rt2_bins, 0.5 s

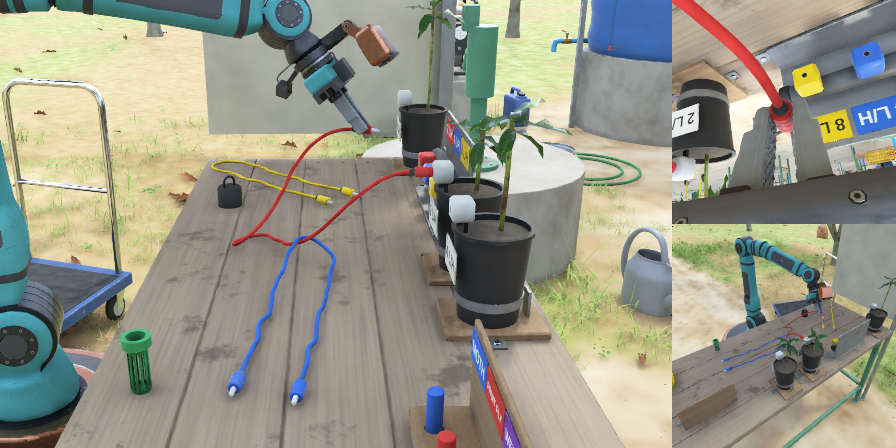R 687 72 191, 59 -14 -79, 22 97 -1, 14. Camera 613 -1231 495, 2 94 -35, 100 -2 -1

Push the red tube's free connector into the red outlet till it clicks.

0 151 219 77 127 127 152 255
